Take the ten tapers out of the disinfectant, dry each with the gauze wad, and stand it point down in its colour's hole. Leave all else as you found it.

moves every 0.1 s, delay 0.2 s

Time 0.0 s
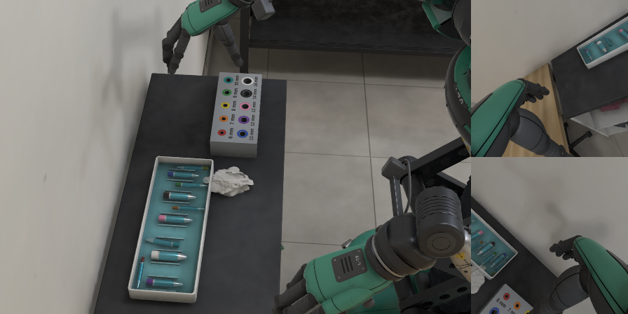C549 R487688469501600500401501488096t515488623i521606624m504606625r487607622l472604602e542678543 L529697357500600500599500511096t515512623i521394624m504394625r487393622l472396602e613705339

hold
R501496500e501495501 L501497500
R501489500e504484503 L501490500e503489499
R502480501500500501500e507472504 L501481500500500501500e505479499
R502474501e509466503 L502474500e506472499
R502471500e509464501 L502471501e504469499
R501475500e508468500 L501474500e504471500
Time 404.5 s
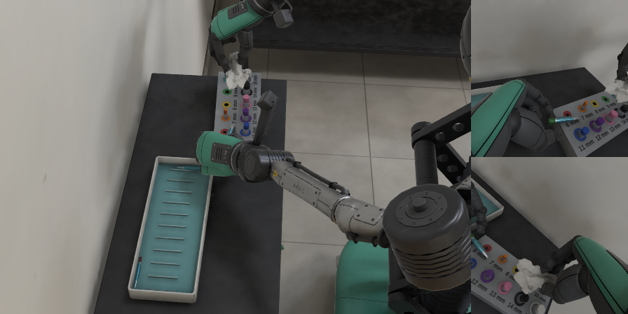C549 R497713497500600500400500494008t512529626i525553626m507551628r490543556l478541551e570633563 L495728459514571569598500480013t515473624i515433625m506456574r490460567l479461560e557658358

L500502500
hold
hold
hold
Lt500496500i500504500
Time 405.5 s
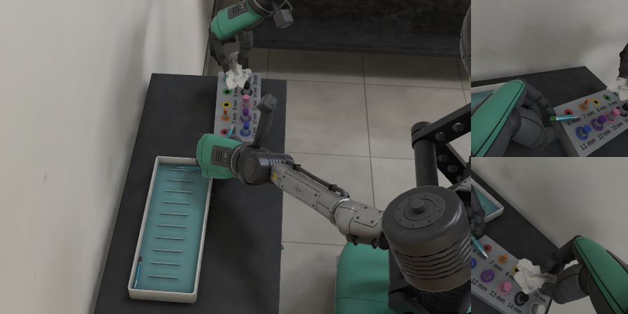C549 R497713497500600500400500494008t512529626i525553626m507551628r490543556l478541551e570633563 L495729459514571569598500480007t515469624i515437625m506456574r490460567l479461560e557659358

Lt500496500i500504500
Lt500496500i500504500
Lt500496500i500504500
Lt500499499i500502499r500500499l500500499
Lt500493497i501507497m500500498r500500498l500500498
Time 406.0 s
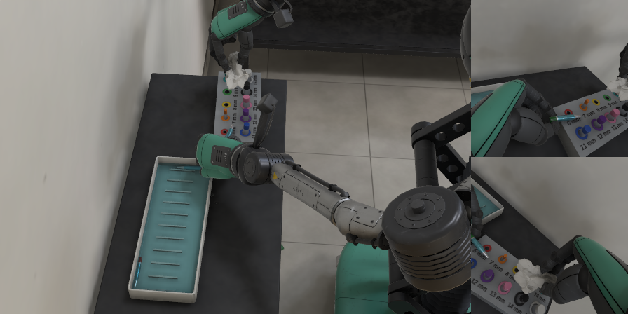C549 R497713497500600500400500494008t512529626i525553626m507551628r490543556l478541551e570633563 L495729459514571569598500480000t515464624i516443626m506456574r490460567l479461560e557659358

Lt501488495i502512495m500500497r500500497l501500497
Lt501486495i502512495r500500497
Lm500500497r500500497l501499497
Lt501488496m500500497r500500497
Lm500500497r500500497l500500498
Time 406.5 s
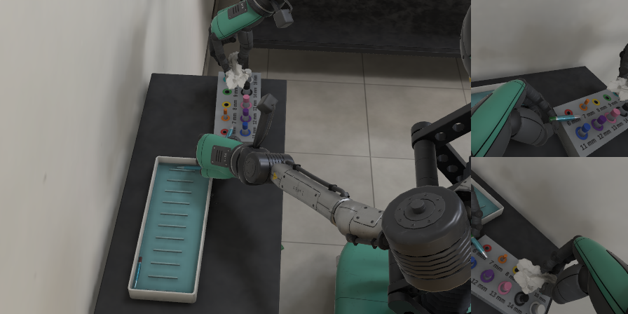C549 R497713497500600500400500494008t512529626i525553626m507551628r490543556l478541551e570633563 L495729459514571569598500480000t515463623i516444625m506456572r490460563l479461557e557659358

Lm500500497r500500497l500500498
hold
Lm500500497r500499497l500499498
hold
Lt502487496m500500497r500499498l500499498
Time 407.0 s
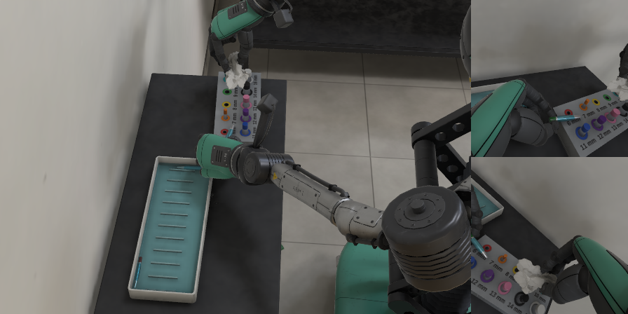C549 R497713497500600500400500494008t512529626i525553626m507551628r490543556l478541551e570633563 L495729459514571569598500480000t515463624i516444625m506456568r490460559l479460554e557659358

hold
L500498500m500500497r500499499l500499499
L500497500
L501495500500499500500
L502497501500495500500t502488496m500499499r499499499e506511495
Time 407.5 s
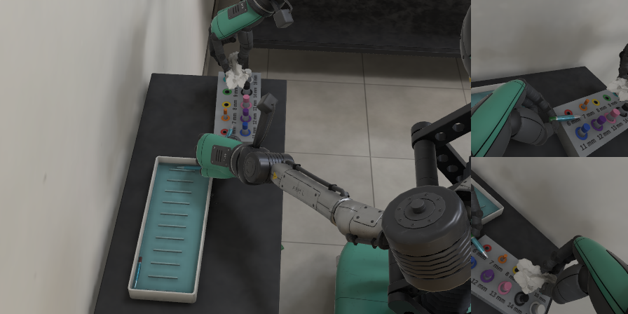C549 R497713497500600500400500494008t512529626i525553626m507551628r490543556l478541551e570633563 L495729459514571569598500480000t515463624i516444625m506456564r490459557l478459551e557659358

L502499502499487499500
L500501501499479498500
L499500500500472498500
L500502501500471498500
L500502502500480499500
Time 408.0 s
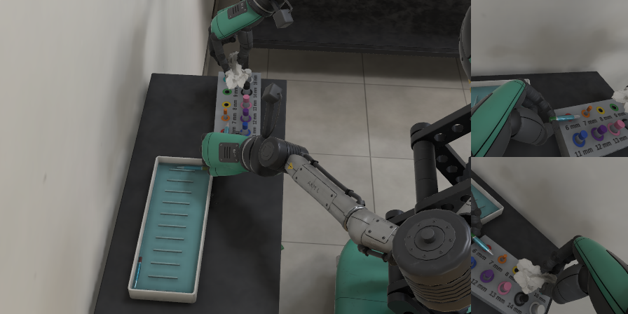C549 R497713497500600500400500494008t512529626i525553626m507551628r490543556l478541551e570633563 L495728460500571570600498501000t515463624i516444625m506455562r490458556l478458551e561668356

L499502501500491500500
hold
L500502500
hold
hold
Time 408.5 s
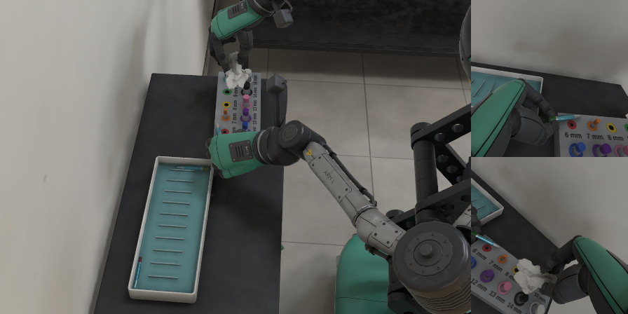C549 R497713497500600500400500494008t512529626i525553626m507551628r490543556l478541551e570633563 L494729460484571569597497525000t515463624i516444625m506455562r490458556l478458551e564677359

L501500501
hold
Lt501489496i502511496r500499500
Lt501495499i501505499
Lt500501500i500499500r500501500
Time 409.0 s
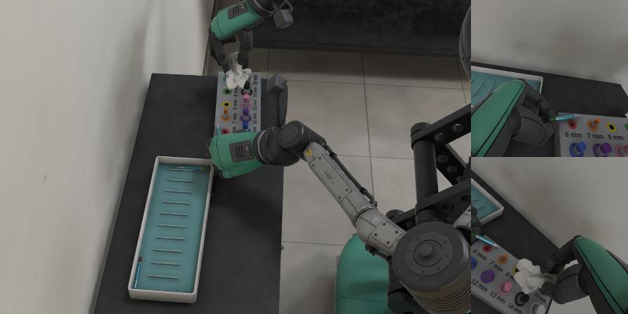C549 R497713497500600500400500494008t512529626i525553626m507551628r490543556l478541551e570633563 L494729460484571569597497525000t516463624i516444625m506455562r490458556l478458551e564677359

Lr500501500
Lt500502500i500499500
Lt500502500i500498500
Lt500504500i499496500
Lt500507500i499495500m500501505r500500503l501502502
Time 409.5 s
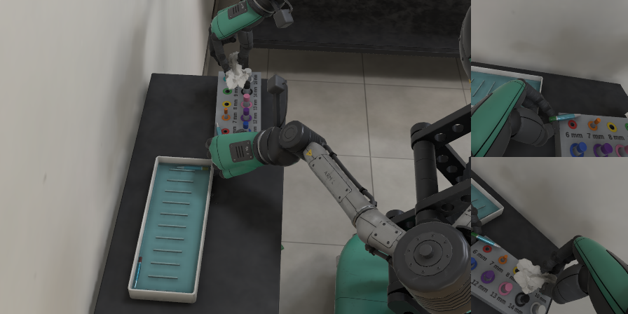C549 R497713497500600500400500494008t512529626i525553626m507551628r490543556l478541551e570633563 L494729460484571569597497525001t516464624i516442625m506455562r490458556l478458551e564677359

Lt499508500m500501504r500501504l500501503
Lt499507501i499497500m500500506r500501507l500502505
Lt499506501m500500503l500500504
L500499500i500499500m500502505r500501504
L500498500m500501504r500500502l501500502
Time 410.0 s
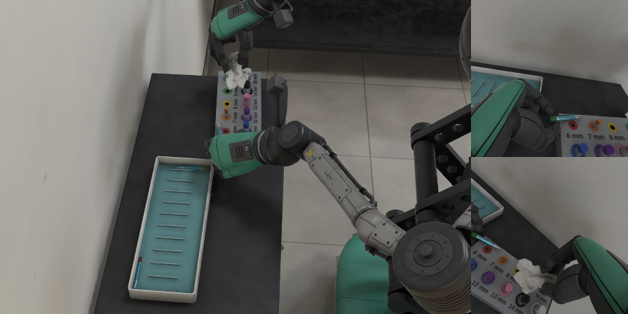C549 R497713497500600500400500494008t512529626i525553626m507551628r490543556l478541551e570633563 L494729460484571569597497525011t515471624i515436625m506456568r490459562l478460555e564677359

R499500496 L500495501m500500505r500500502
R498500491 L500490500t500500501m500500502
R496500482 L500484499t500497500m500500502l500500501e497490496
R494501473 L500479498
R493503467501499500500 L503478489500502500500
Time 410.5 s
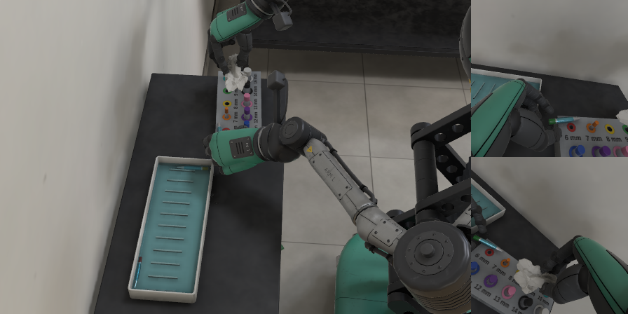C549 R497713495500600500400500494008t512529626i525553626m507551628r490543556l478541551e569633562 L494726460484571569597497525014t515475625i515435625m506457573r490460566l479460558e563676358

R493504467e482500472 L507480476500504501500l501501501
R495505472 L510487463500506502500t500499500
R497505480500500500500 L513494457500507502500
R499503490 L512502460500506501500
R499501497 L510507469500505501500
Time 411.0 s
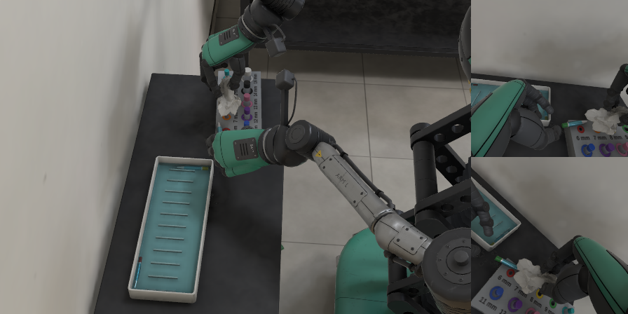C549 R493715480500600501400500493008t512529626i525553626m507551628r490543556l478541551e560634550 L497717449487571569598499519011t515472624i515435625m506457574r490460566l479461559e568668350

L505507481
L502503492500502500500
hold
hold
R499501485499497500500 Lt500501500i500499500
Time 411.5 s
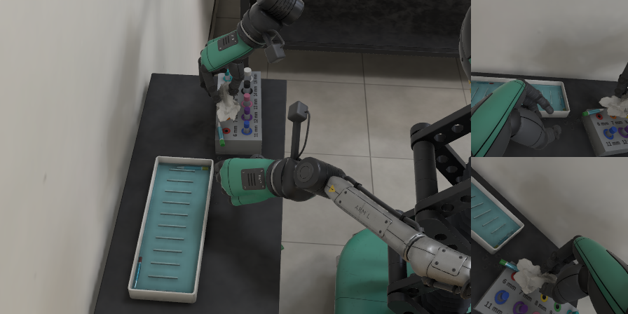C549 R493716478500600501400500493008t512529626i525553626m507551628r490543556l478541551e559635548 L501719438491571570599500513010t515471624i515435625m506457574r490460566l479461560e579662342

R497503470499494500500 Lt500502500i500498500
R497508468500495500500
R498513476500497500500
R499514487
R500513495
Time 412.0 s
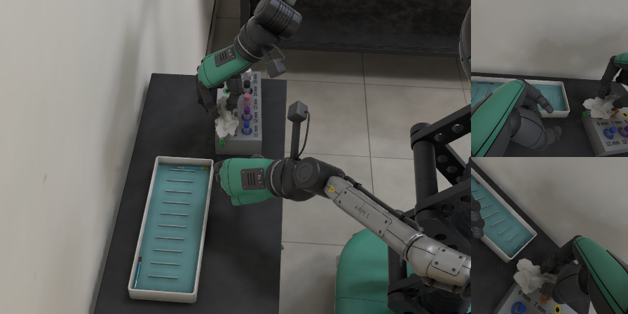C549 R492718468500600500401500487008t512529626i525553626m507551628r490543556l478541551e556637542 L501719438491571570599500513013t515473625i515433625m506457574r490460566l479461560e579662342

R501510500
R501509500
R502506500500501500500 L500500500
R503505500500503500500
R506504499500505500500t505523493i496490496m499487494
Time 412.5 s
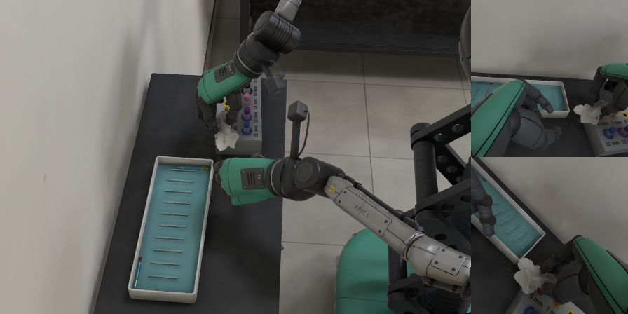C549 R492724465500600499401500486008t512529626i525553626m507551627r490543556l478541551e554641538 L501719438491571570599500513013t515473625i515433625m506457574r490460566l479461560e579662342

R508503499500507500500t505526491i496489495m498486492
R509501499500508500500t505529490i496488495m497485492
R509501499500508500500t505526492i497489496m496487493
R509500498500506500500
R509500499t506520494i498492497m499489494
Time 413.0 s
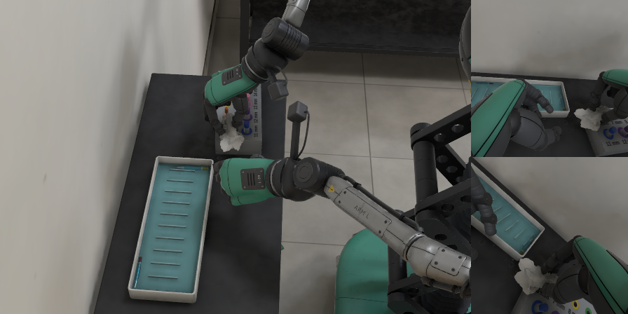C549 R495725465500600499400500497006t510530625i524552626m507551627r490543556l478541551e554641537 L501719438491571570599500513013t515473625i515433625m506457574r490460566l479461560e579662342

R509501499t506522493i498491496m499488493
R509500500500501499500t506521494m498488494
R507498500t506520495i498492497m497489495
R505495500m497489494
R502492500
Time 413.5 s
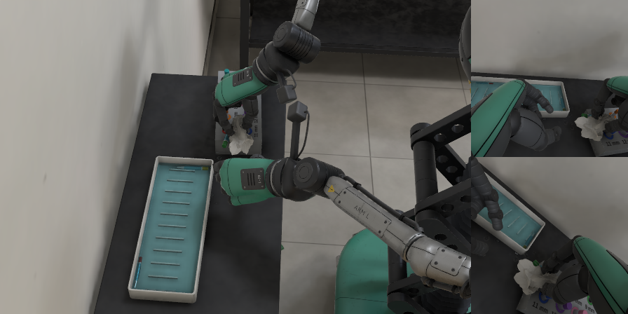C549 R500725465500600499400500502007t511530625i524552626m507552628r490543556l478541551e554641537 L501719438491571570599500513013t515473625i515433625m506457574r490460566l479461560e579662342

R500490500
R500491500
R500492500
R500492502
R500491505 L500500502
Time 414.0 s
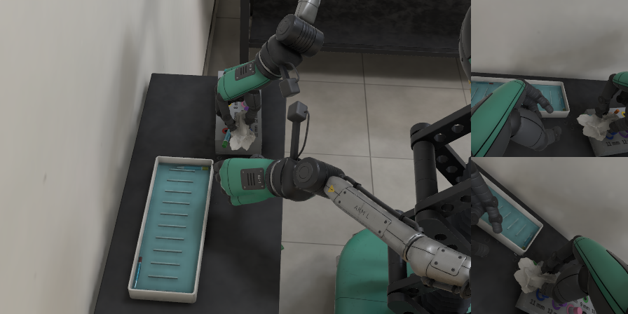C549 R501721465500600499400500502008t512529626i524553626m508551628r490543556l478541551e555639538 L501719438491571570599500513013t515473625i515433625m506457574r490460566l479461560e579662342

R501488513499499500500 L498500510500503500500
R502486521498499500500 L496501520500507500500
R503487534496498500500 L493503532500512500500e475504516
R503490544494497500500 L491505540500515501500e468503522
R504492551492496500500t504522493i498491496m497488494 L490506539500514501500
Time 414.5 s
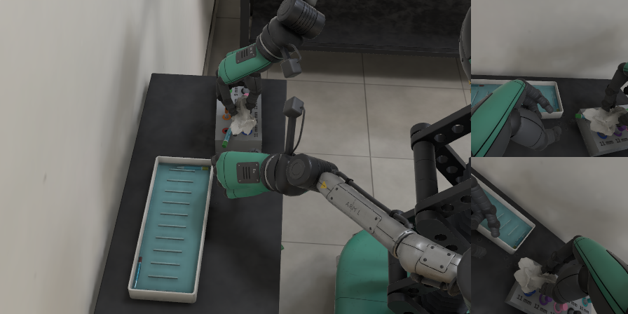C549 R501715471500600497400500501008t512529626i524553626m508551627r490543556l478541551e557636544 L500720443496571571600499506013t515473625i515433625m506457574r490460566l479461560e576663344

R505494553492496500500t504520494m497489494 L493508532500511500500
R505494553492496500500i498492497 L495506522500508500500
R505494552492497499500e541501539 L497504514500505501500
R505496551492497499500e541502534 L499502506
R505498552492496499500t505523493i497490496m500487493e540505529 L500500502
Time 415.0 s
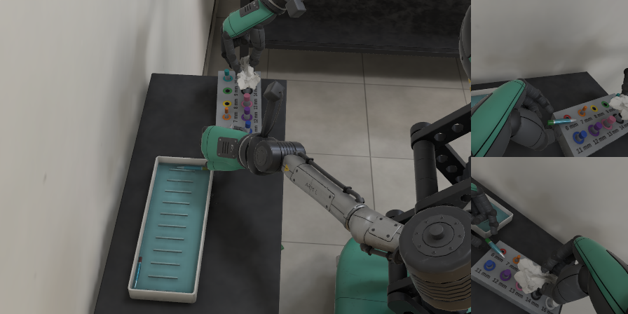C549 R503712496501599484400500494008t512529625i524553626m505551628r490543556l478541551e574636569 L496723460510571570599500486013t515473625i515433625m506457574r490460566l479461560e562664354

R505502553492496499500t504521494i498490496m500488494e539509525
R504501553492497499500e536509520
R504502552493497499500t505524492i498490496m496487493
R504502549493496499500t505521494i497492497m496488494
R504502538495497499500t505520495m497489494e521516508
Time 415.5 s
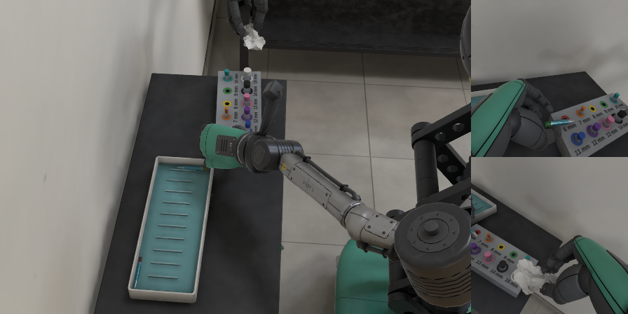C549 R506711523504595469401500488007t511530625i525552626m509551628r490543556l478541551e595638583 L496724461510571570599501485013t515473625i515433625m506457574r490460566l479461560e561664356

R503501526497498499500t506521494m498488493
R501501513498499500500t506519495
Rm497489494
hold
R501500499
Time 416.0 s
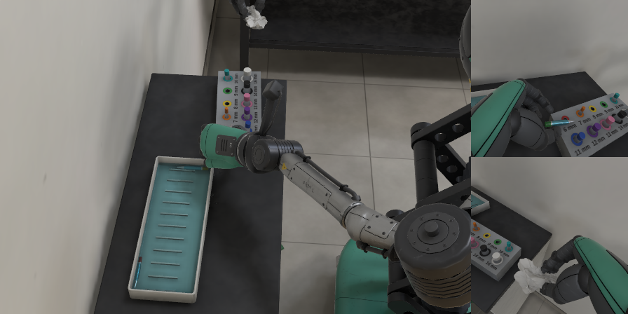C549 R507712537506592462401500485008t511529625i524553626m509551628r490543556l478541551e604644587 L496724461510571570599501485013t515473625i515433625m506457574r490460566l479461560e561664355

hold
hold
L500503500500501499500
L499506499
L498508498500501499500
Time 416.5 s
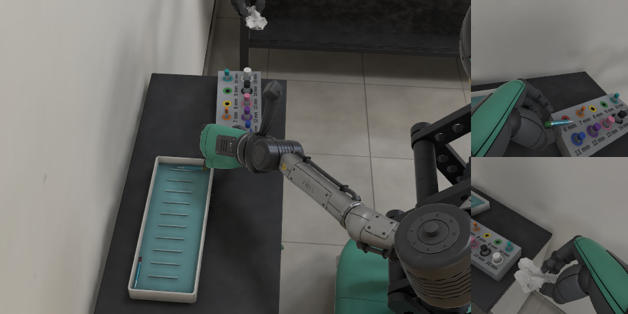C549 R507712537506592462401500485008t512529626i524553626m506552628r490543556l478541551e605644587 L496724461510571570599501485013t515473625i515433625m506457574r490460566l479461560e561664355

Rt504520494 L498508497
L499506498500501500500
L500506499
L500504501
L500503501
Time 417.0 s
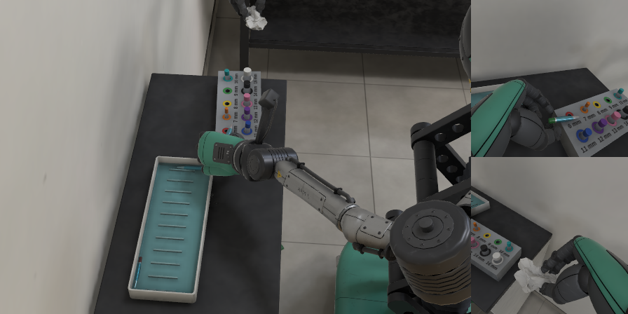C549 R507712537506592462401500485008t512530625i524553626m506552628r490543556l478541551e605644587 L496728459512571570599499483013t515473625i515433625m506457574r490460566l479461560e559664356

hold
hold
hold
Lt500494500i500505500
hold
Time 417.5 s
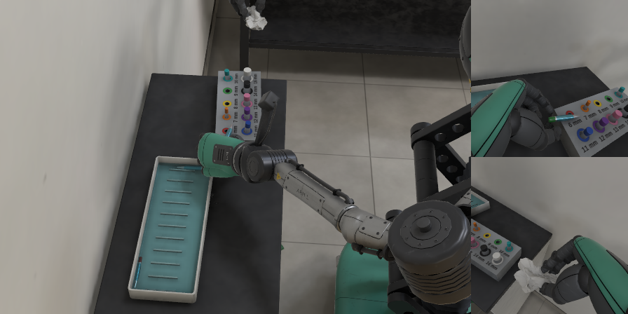C549 R507712537506592462401500485008t512530625i524553626m506552628r490543556l478541551e605644587 L495729460513571570599500483013t515473625i515433625m506457574r490460566l479461560e559665357

Lt500494500i500505500
Lt500495500i500505500
Lt500495500i500505500
Lt500495500i501505500
Lt500495500i501505500
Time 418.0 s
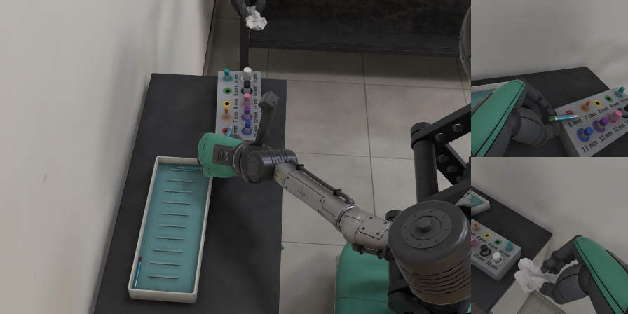C549 R507712537506592462401500485008t512530625i524553626m506552628r490543556l478541551e605644587 L495729460513571570599499483002t515466625i516440626m506457574r490460566l479461560e559665357

Lt500498499i500503499
Lt501493497i501508497m500500499r500500499l500500499
Lt501487495i502513495m500500497r500500497l500500497
Lt501485495i502513495l501500497
Li502513495m500500497r500500497
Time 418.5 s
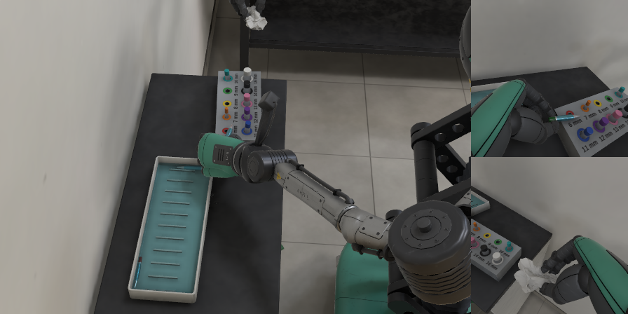C549 R507712537506592462401500485008t512530625i524553626m506552628r490543556l478541551e605644587 L495729460512571570599499483000t515463624i516443625m506457574r490460565l479461559e559665357

Lt502486495m500500497r500500497l501499497
Lm500500497
Lm500500497r500500497l500500498
Lm500500497r500499497l500500498
hold
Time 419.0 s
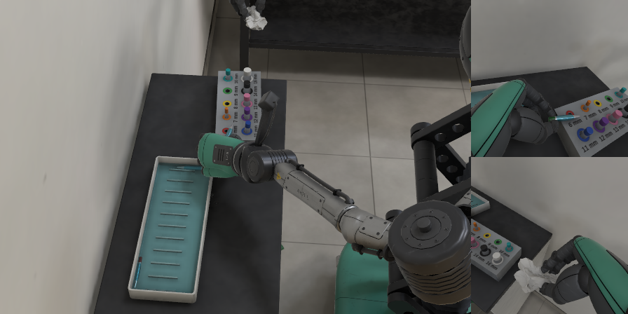C549 R507712537506592462401500485008t512530625i524553626m506552628r490543556l478541551e605644587 L495729460512571570599499483000t515462624i516444625m507457569r490460561l479460554e559665357

Lm500500497r500499498l500499498
hold
Lm500500497r500499498l500499499
L500498500
L500497500
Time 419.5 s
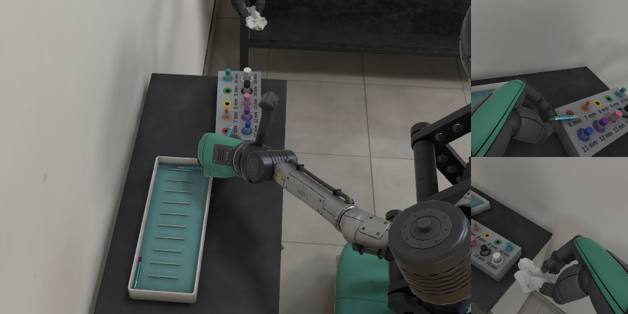C549 R507712537506592462401500485008t512530625i524553626m506552628r490543556l478541551e605644587 L495729460513571570599499483000t515462624i516444625m507456565r490459558l479460552e559665357

L500496500500498500500i502514495m500499499r499499499l500499499
L502497502499492499500
L502500503499481497500
L500501503500475498500
L498501502500480499500
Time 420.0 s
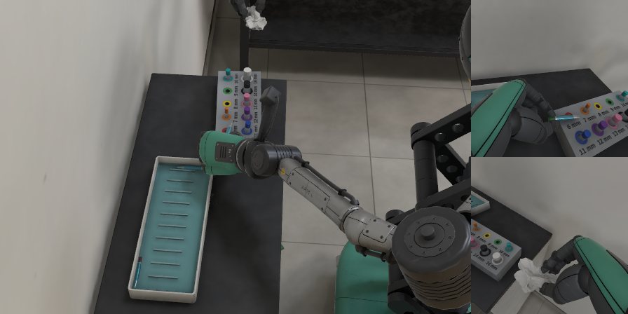C549 R507712537506592462401500485008t512530625i524553626m506552628r490543556l478541551e605644587 L496728460508571570600498490000t515462624i516443625m507455563r490457556l478458551e561667356

L499502502500489500500
L499502501500496500500
L500503500
hold
hold
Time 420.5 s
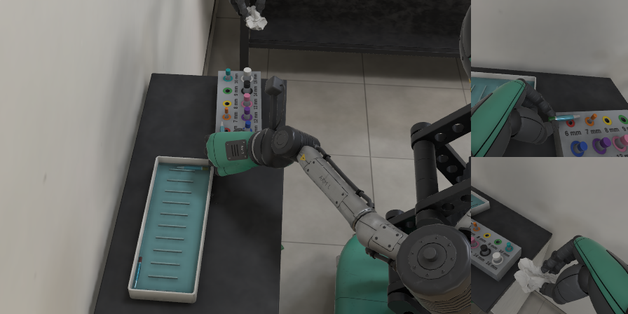C549 R507712537506592462401500485008t512530625i524553626m506552628r490543556l478541551e605644587 L494728461492571570599497515000t515462624i516443625m507455563r490457556l478458551e564678358

hold
hold
hold
hold
hold
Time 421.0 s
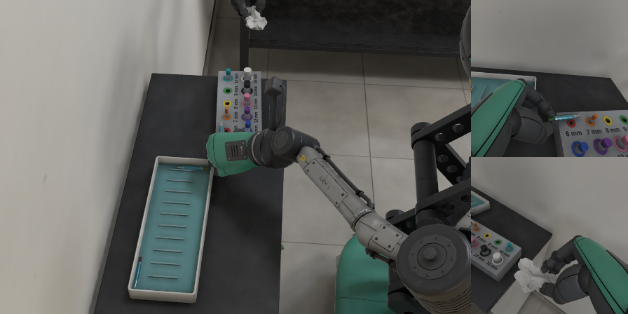C549 R507712537506592462401500485008t512530625i524553626m506552628r490543556l478541551e605644587 L494729461492571570599497514000t515462624i516443625m507455563r490457556l478458551e564678358

R498500493502500500500 L500501500t501491497i501509497
R496500483503500500500 Lt500498499i500502499
R493499469506500501500 L500499500t500501500i500499500
R491499459508501501500 L500497500t500501500i500499500
R489499451509502501500t504521494m499488494 L500493500t500502500i500498500
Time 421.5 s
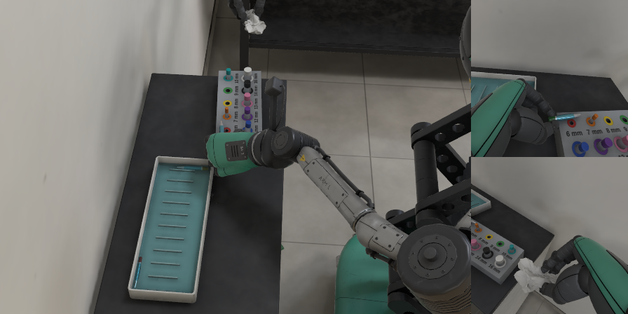C549 R506712533506594465401500485008t512530625i524553626m506552628r490543556l478541551e602644586 L494729461492571570599497515000t515463624i516443626m507455563r490457556l478458551e565678358

R488500447509502501500t504520495e459485479 L500489500t500502500i500498500e497492497
R488500446509502502500e455486472 L500482499t500507500i499494500m500500502r500501502l500501501
R488501446510502502500 L502477496m500503504r501503503l501502505
R489502446510502502500t505520494 L506477485m500501507r500502506l500501504
R489503447510502501500 L510482472500499501500m500500504r500501504l501502504
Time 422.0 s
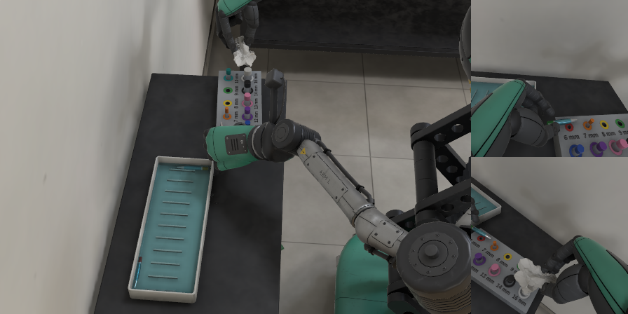C549 R500713508503598481401501487008t511529626i524553626m508551628r490543556l478541551e584637577 L495723461492571570599497515006t515468624i515438626m507456564r490458557l478459551e564675357

R489504449509502501500 L514490461500499502500m500500503r500500503l501501504
R490506454508502501500 L516498457500500502500m499499504r500500502l501501504
R493505465506501501500 L513504462500500502500r500500502
R496504477504500501500 L510507473m500499503r500500502
R498502489502500501500 L506506487m500500502r500500502l500500501
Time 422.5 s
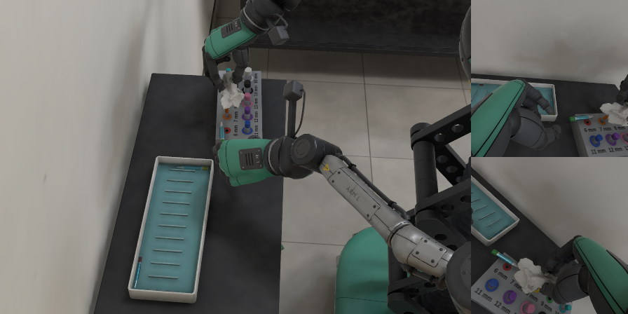C549 R495715483501600498400501491008t512529625i524553626m508552628r490543556l478541551e564636556 L500718444490571570599499516010t515471624i515435626m506457571r490460563l479461558e574667346

L502502496m500500502r500500502
hold
L500500500
R499499499
R493500492
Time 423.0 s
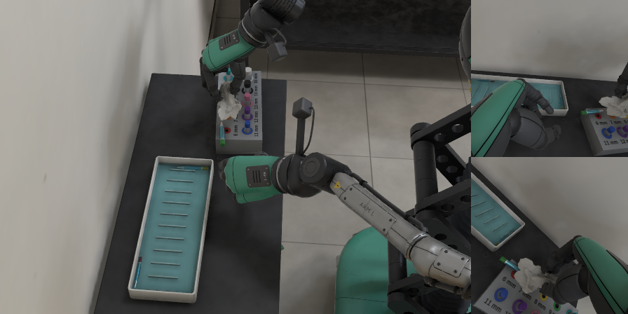C549 R494716479500600500400500491008t512529625i524553626m508552628r490543556l478541551e560637550 L502719439489571570599500516010t515471624i515435626m506456574r490460566l478461560e580664342

R488501484
R487505480
R489508481500501500500
R493510487
R498510493
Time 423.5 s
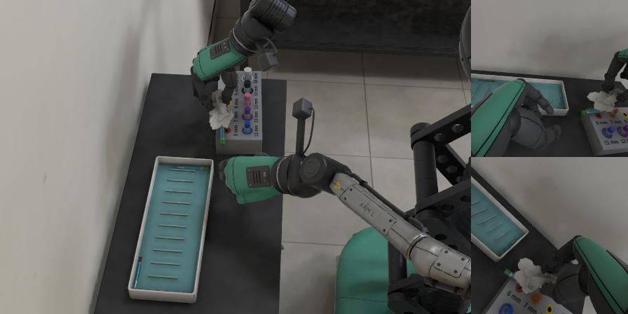C549 R489717472500600500400500491008t512529625i524553626m508552628r490543556l478541551e557638544 L502719439489571570599500516010t515471624i515435626m506456574r490460566l478461560e580664342

R500508498
R500505500
R500503500
hold
hold
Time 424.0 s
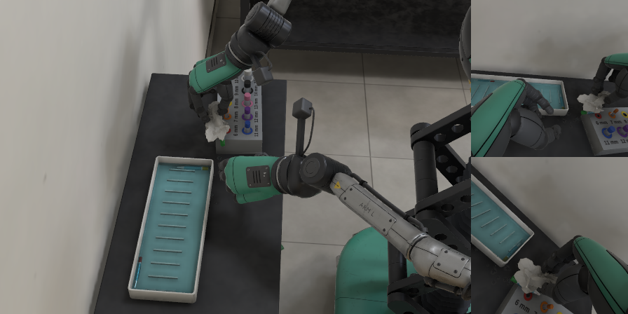C549 R488721470500600500400500491008t512529625i524553626m508552628r490543556l478541551e555641540 L502719439489571570599500516010t515471624i515435626m506456574r490460566l478461560e580664342

hold
R501500501
R501501501
R500503500
R500503500
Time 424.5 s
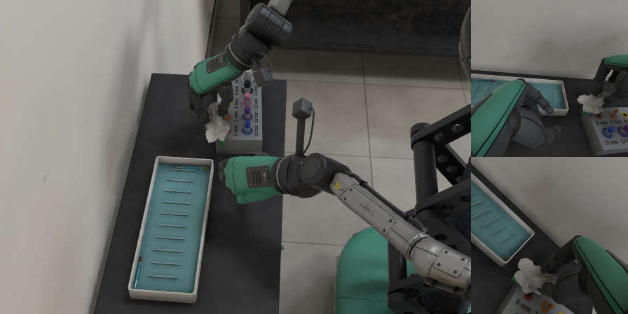C549 R488722470500600500400500492008t512529625i524553626m508552628r490543556l478541551e555641540 L502719439489571570599500516010t515471624i515435626m506456574r490460566l478461560e580664342

R500503500
R501503500
R501503500499499500500
R500502500
R500502501
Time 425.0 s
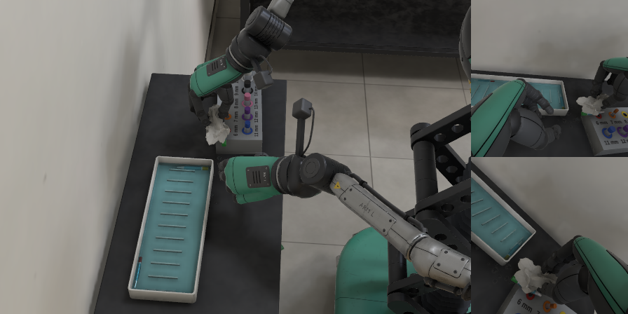C549 R488723470500600500400500491008t512529625i524553626m508552628r490543556l478541551e555642540 L502719439489571570599500516010t515471624i515435626m506456574r490460566l478461560e580664342

R500503500
hold
hold
R501500500
hold
